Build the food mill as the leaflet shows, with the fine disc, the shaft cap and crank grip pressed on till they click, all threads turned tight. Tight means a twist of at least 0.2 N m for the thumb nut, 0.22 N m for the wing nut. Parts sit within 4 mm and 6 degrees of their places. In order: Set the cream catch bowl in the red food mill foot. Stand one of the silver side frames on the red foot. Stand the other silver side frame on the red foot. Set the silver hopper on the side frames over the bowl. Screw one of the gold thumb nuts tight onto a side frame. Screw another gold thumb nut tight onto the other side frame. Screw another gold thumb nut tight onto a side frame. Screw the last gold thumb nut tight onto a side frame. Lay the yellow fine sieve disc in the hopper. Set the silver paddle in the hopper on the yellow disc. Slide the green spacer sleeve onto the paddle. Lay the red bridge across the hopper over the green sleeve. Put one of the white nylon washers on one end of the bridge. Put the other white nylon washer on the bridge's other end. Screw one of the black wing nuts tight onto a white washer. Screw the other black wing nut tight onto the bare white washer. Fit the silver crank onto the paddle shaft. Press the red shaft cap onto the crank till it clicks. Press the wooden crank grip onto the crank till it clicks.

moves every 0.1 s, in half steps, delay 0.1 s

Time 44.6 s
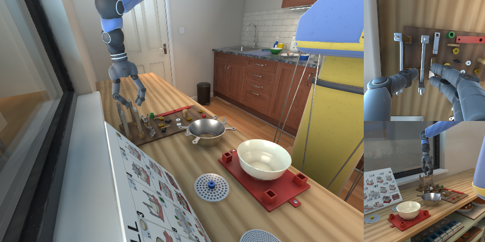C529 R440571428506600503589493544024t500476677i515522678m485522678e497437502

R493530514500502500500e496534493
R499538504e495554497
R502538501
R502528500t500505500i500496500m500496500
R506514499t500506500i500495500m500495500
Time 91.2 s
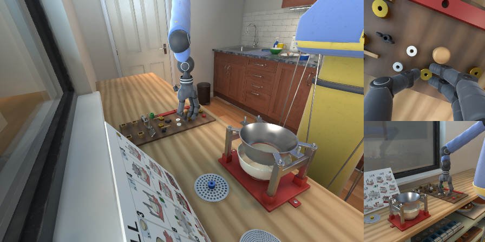C529 R501605447500600500571500570016t500481676i515519677m485519677e505459536

Rt500509497i500492498
hold
hold
hold
R504496499
R504494499
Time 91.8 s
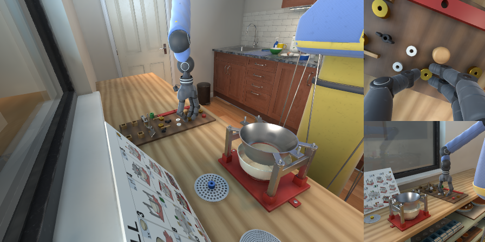C529 R501605447500600500571500570015t500481676i515519678m485519677e505459536

hold
hold
hold
R503474497
R506450490
R517428467500492500500
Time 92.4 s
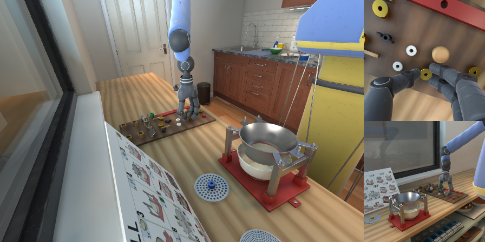C529 R501603447500600500571500570015t500481676i515519678m485519677e505458537

R530420444500480500500
R540420418502462500500
R547426404502444500500e471460412
R551432393502428500500e470456398
R551438395500420500500e475458397
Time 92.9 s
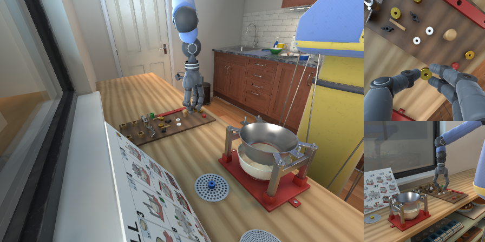C529 R508585431500600500551500586015t500481676i515519678m485519677e501450525

R555442392500418500500e479462394
R555446392500418500500e483462387
R556450390500418500500e489466383
R554454391500418500500e495466384
R556456388500418498500e501466383
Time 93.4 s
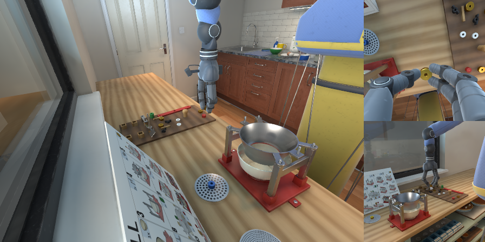C529 R521570403499600500480500598015t500481676i515519678m485519677e496439495

R555458386500418498500e508466377
R556464388500418500500
R558466388500416500500
R557470386500418500500
R557474384500420500500e531476378
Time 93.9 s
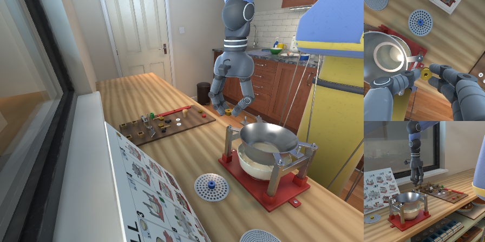C529 R535561374500600501419500558015t500481676i515519678m485519677e499429462

R557482386500426498500e536478383
R557488386498436499500e539486388
R555502392498456500500
R548516406498476500500
R532528437498490500500
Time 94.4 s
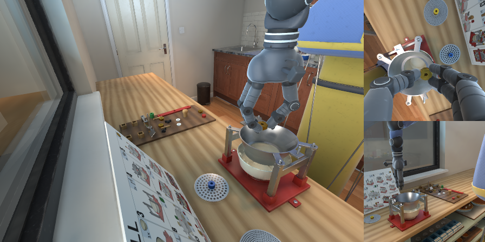C529 R549557344500600501400500502015t500481676i515519678m485519677e509424430

R517532467
R506520490
hold
R504498501
hold
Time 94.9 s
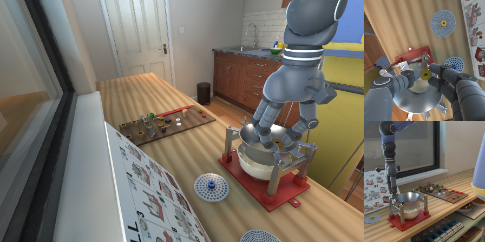C529 R553563335500600500400500497015t500481676i515519678m485519677e512429421

hold
hold
R502498491500488500500
R502498483500476500500
R504500474500466500500
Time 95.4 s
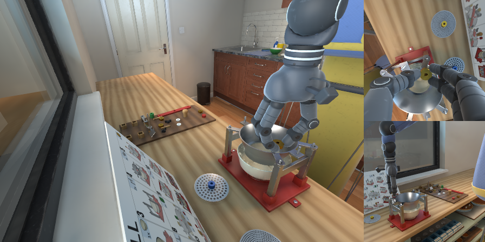C529 R553564334500600500400500494015t500481676i515519678m485519677e512429420

R505504470500462500500i500492496
R505508476500468500500
R503510485500480500500
R503506493500490500500
Rt500507498i500494499m500494498
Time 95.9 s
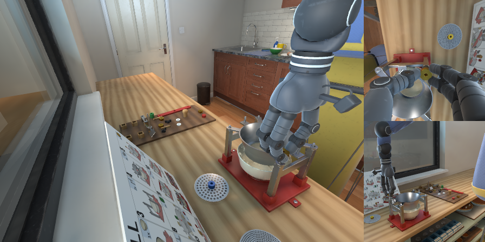C529 R553566328501600500405501468015t500481676i515519677m485519677e515429415

Rt500505498i500495499m500495498
R504498501
hold
Rt500506498
R502500500
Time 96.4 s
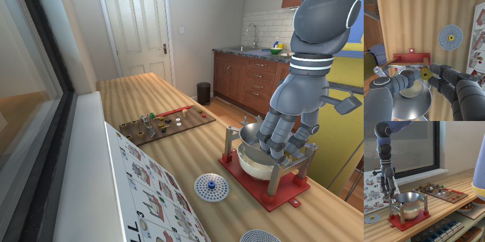C529 R553566328501600500406501466016t500480676i515519677m485519677e515429415

R502502500
R502504500
R504504499
R504504499
R504504499
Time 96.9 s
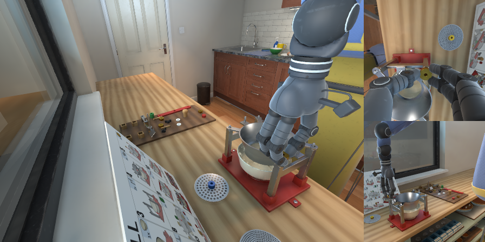C529 R553567328501600500406501466016t500480676i515519677m485519677e515429414

R502504500500500502500
R502496500t500508497i500494498m500495498
R504496499500500500500
hold
hold
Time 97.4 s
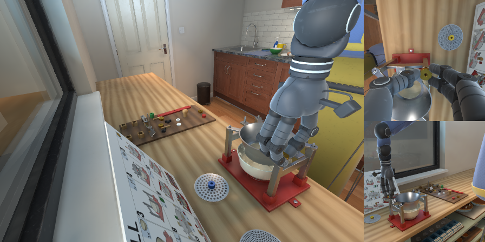C529 R553567328500600500406500466016t500480676i515518677m485519677e516429414

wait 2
R502498500
R502500500
R502504500
R504504501
R504504499
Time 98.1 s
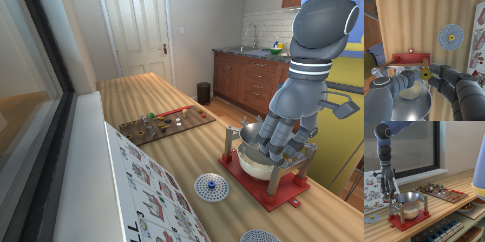C529 R553568328500600500406500466016t500480676i515518677m485519677e515430414

R504504499
R504504499
Rt500509497i500493497m500492498
R504502501
Ri500493498
hold
R504502499
hold
R504502499500516500500
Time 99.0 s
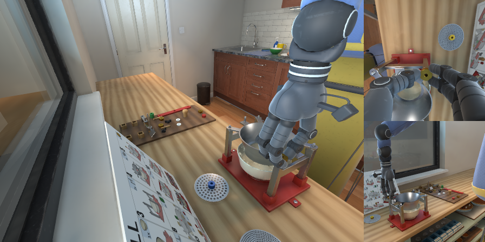C529 R553569328500600500406500466015t500481676i515518677m485519677e515431414

R503502497500556500500
R503502495500590500500
R501502496500606500500
R501502496500608500500
R501500496500608500500
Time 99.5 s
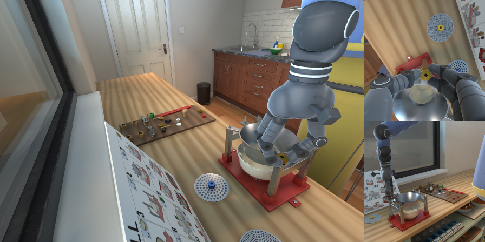C529 R553569327500600500402500519015t500481676i515518677m485519677e513437416

R501500496500608500500
R499502496500606502500e492536508
R497500497500604502500
R498500499500604500500
R498500499500604500500
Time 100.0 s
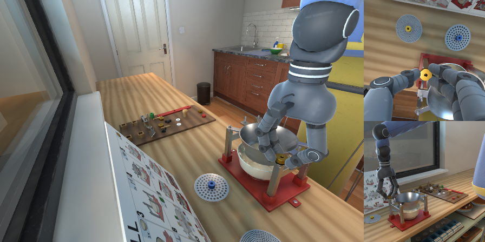C529 R552569327500600500458500591015t500481676i515518677m485519677e511447418

R498500500500602500500
R498500500500602502500
R498500500500604502500
R498500500500604500500e496530509
R500500502500602500500
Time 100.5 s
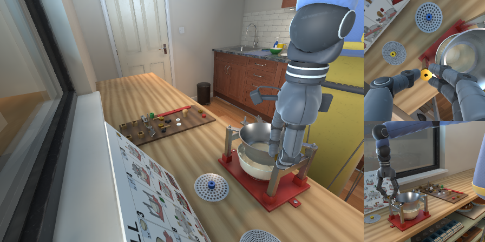C529 R551569327500600500547500588015t500481676i515518677m485519677e510456421

R501500504500602502500
R500500502500598502500
R500500502500596500500e499498502
R503500503500594500500e500484498
R503498503500598500500
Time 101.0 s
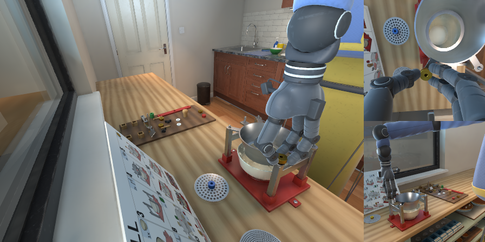C529 R551569328501600500598499520015t500481676i515518677m485519677e509461423

R505500503500598500500
R505500503500594500500e499500502
R507500503500592502500e501482496
R507498503500596502500
R508498500500600500500e500518502
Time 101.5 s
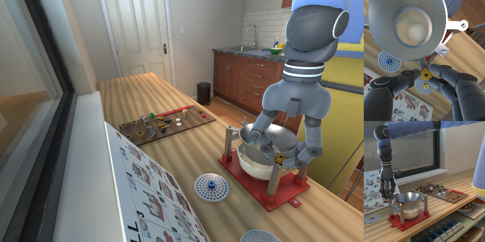C529 R551569329500600500579500439015t500481676i515518677m485519677e509460423

R508500500500596500500e500494500
R508500500500592500500e501484496
R508498500500590500500e501506498
R508498498500590498500e500524502
R508500498500588498500e501506498
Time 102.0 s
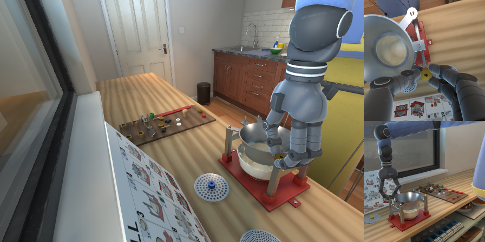C529 R552569329500600500506500400015t500481676i515518677m485519677e509460423

R506500499500588500500e503488493
R507498496500590500500
R505498497500566500500t500504499i500497499m500496499e500502500
R502496500t500499500i500501500m500499500e500484498
R500494500500482500500t500498500i500502500m500502500e501458494
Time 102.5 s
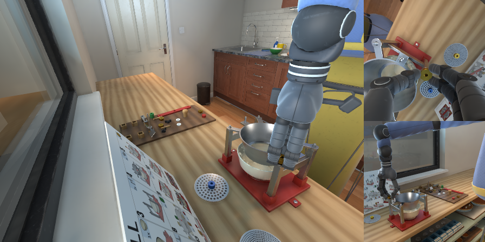C529 R553569329500600500437500422015t500481676i515518677m485519677e509460422

R500496500500442500500t500498500i500503500m500503500
R498496500500418500500t500497500i500504500m500504500
R499498502502408500500i500503500
R500498500500404500500e506458490
R500498500500400500500t500498500i500501500
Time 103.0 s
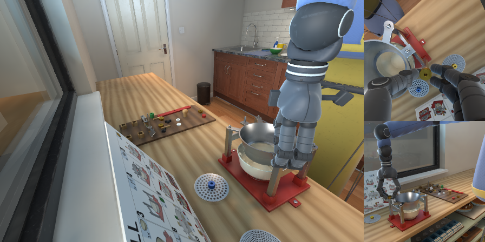C529 R552569329500600500480500402024t500477676i515523677m485523678e510452421

R500496500500400500500t500498500i500502500m500501500
R502500500500398500500t500498500
R501498498500398500500e508466490
R501496498500396500500t500499500i500501501
R501496498500396500500
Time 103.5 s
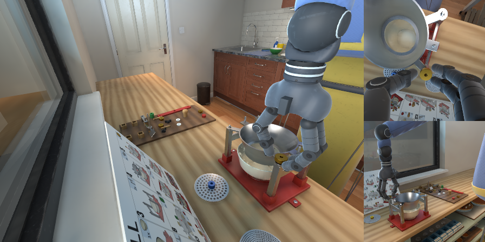C529 R551569329500600500565500424028t500474676i515525677m485525678e511442418

R501498498500402500500e511464487
R501498498500408500500e508482490
R501496498500408500500
R504500499500402500500
R503498497500396500500
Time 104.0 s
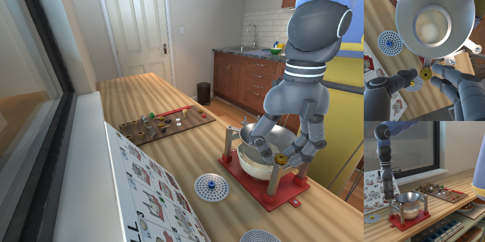C529 R551569328501600500600499501029t500474676i515525678m485525678e514434416

R505498497500396500500e518460481
R503496497500396500500
R506498499500394500500
R504498499500396500500e520466481
R504498499500396500500
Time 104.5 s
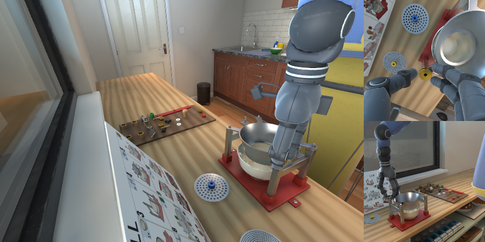C529 R552569327500600500558499582029t500474676i515525678m485525678e519424411

R504498499500396500500e527456477
R506498499500396500500
R506496501500396500500
R504498501500394500500
R505498503500396498500e530464479
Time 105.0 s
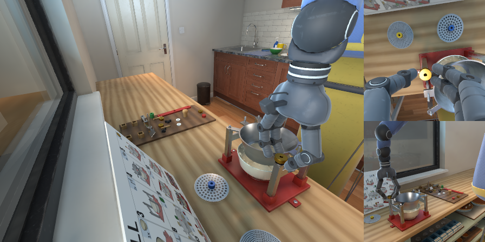C529 R552569327500600501468499595029t500474676i515525678m485525678e526412405

R505498503500396498500
R505498503500396500500
R505498503500396500500
R502496501500396500500e541464474
R502496501500396500500
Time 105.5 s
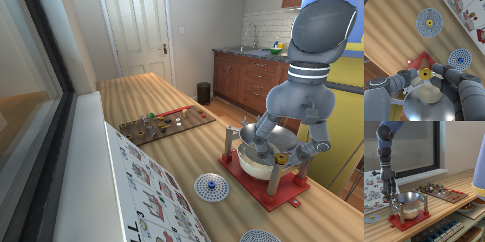C529 R553569328500600500405500530029t500474676i515525678m485525678e535402400

R500496502500414500500t500504500i500494500m500496500
R503498503500446500500e507498494
R502498501500476500500t500504500i500494499m500496500
Rt500504500i500495499m500496500
Rt500499500i500499499m500501500
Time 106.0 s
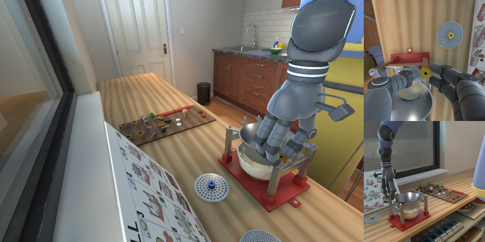C529 R553569328499600500405499468021t500477676i515521678m485521678e541396396

Rt500503499i500497499m500499500
Rt500507497i500494498m500496498
Rt500510496i500491497m500493497
R504498499500506500500m500494498
R503498497500542500500t500509497i500490497
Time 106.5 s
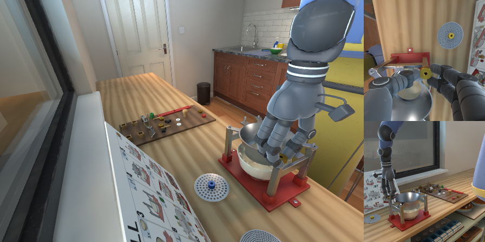C529 R553569328500600500405499468016t500480675i515520678m485516676e541396396

R503498497500580500500
R501498498500602500500t500507498i500491498m500498500
R501498496500608500500t500508497i500491497m500497499
R501496496500608500500t500509497
R501496496500606502500t500511496i500490497m500496499e465546519
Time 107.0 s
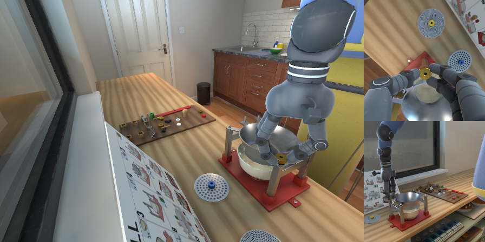C529 R553569328500600500410500543015t500480676i515519678m485515676e532404401

R501498496500606502500i500491497
R499496494500606502500e470542520
R499498496500606500500
R497498497500606502500
R498498499500608502500e472546521
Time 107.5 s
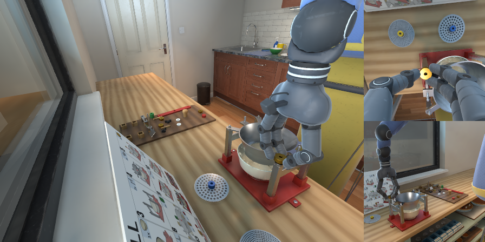C529 R552569327501600500483500599014t500480676i515519678m485516677e523415407

R500498498499606502500
R500496498499606502500
R502496500500606500500t500507497i500492497e479544517
R500496500500608500500t500508497i500491497m500493498
R500496502500606500500t500509497i500490497m500493497
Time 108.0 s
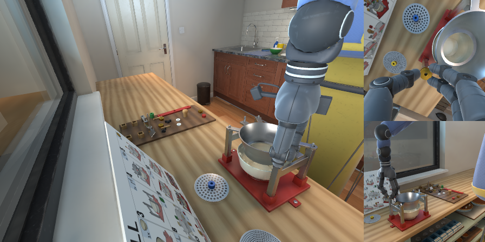C529 R551569327501600500571500570015t500481676i515519678m485517677e517427413

R502496501500606500500e485544514
R502496501500606502500
R504496501500604502500
R504496501500602500500e490542511
R504496501500602500500
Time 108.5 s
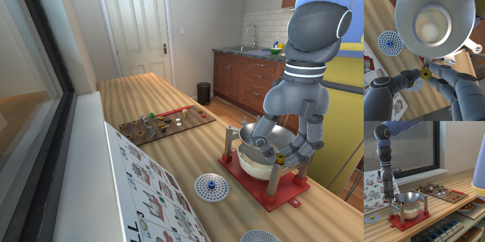C529 R551569328500600500599500483015t500480676i515519678m485517677e513438417

R504496501500602500500
R507496503500602500500e491536513
R506496501500602500500
R506496501500602500500
R506498501500602500500
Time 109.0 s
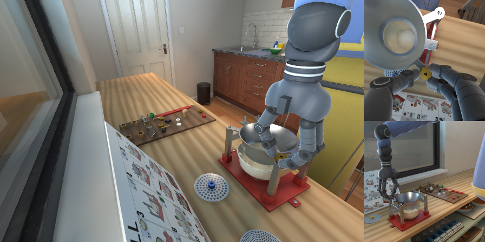C529 R551569329500600500547500412015t500480676i515519678m485517677e510447420

R506496501500600500500
R506496499500600502500e500526500
R507496496500602500500
R507496496500602500500e499524504
R504496499500582500500t500505498i500495498m500496499e500514500
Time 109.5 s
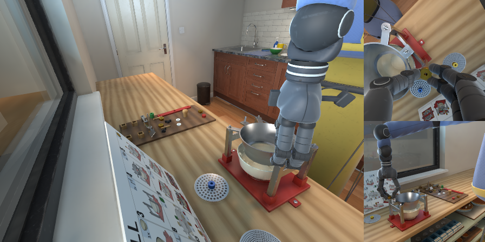C529 R552569329500600500458500409015t500480676i515519678m485517677e509456422

R504496499500542500500t500501500i500499500m500499500
R504496499500494500500t500499500i500501500m500501500e503468493
R502498501500450502500t500498500i500503500m500503500e504452489
R502494500500422502500t500496500i500504500m500504500
R500498502500410500500t500496500i500504500m500504500e501470498
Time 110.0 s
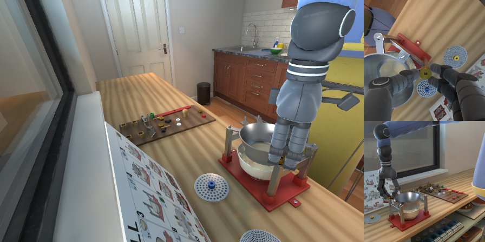C529 R552569329499600500454500411020t500478676i515522679m485519677e510452420

R499498502500404500500t500498500m500503500
R498498500500398500500t500499500i500502500
R502498500502398500500t500499500i500501499m500502500e506468490
R501498498502396500500
R501498498500396500500t500499500m500502501e510460489
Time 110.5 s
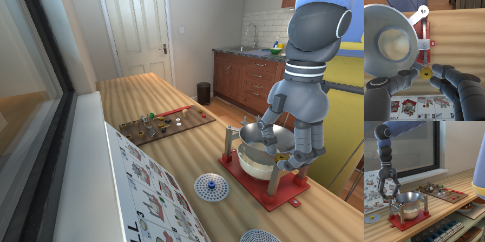C529 R551569329500600500540500408027t500474676i515525678m485523677e511443419

R501498498500396500500t500499500
R500496498500396500500
R501496498500402500500e505482495
R501498498500408500500
R503500497500410500500
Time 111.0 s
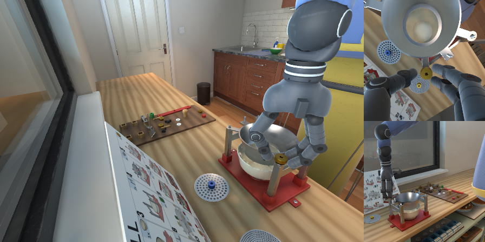C529 R551569328500600500597500476029t500473677i515525678m485525678e514434416

R503498497500404500500
R503498497500398500500e516466482
R503496497500396500500
R503496497500396500500e522460478
R506498499500396500500
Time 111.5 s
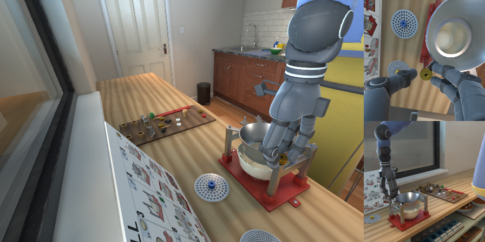C529 R551569327500600500579500561029t500473677i515525678m485525678e517426412

R504498499500396500500
R506498499500396500500e527458477
R504498499500396500500
R506496501500396500500
R506498501500396500500
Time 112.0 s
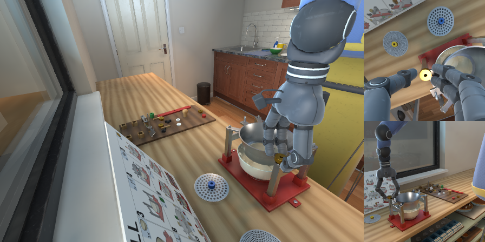C529 R552569327500600500498500600029t500473677i515525678m485525678e524415407

R504498501500396500500e531464476
R505498503500396500500
R505498503500396500500e535464475
R505498503500396500500
R502498501500396500500m500501500e539466474
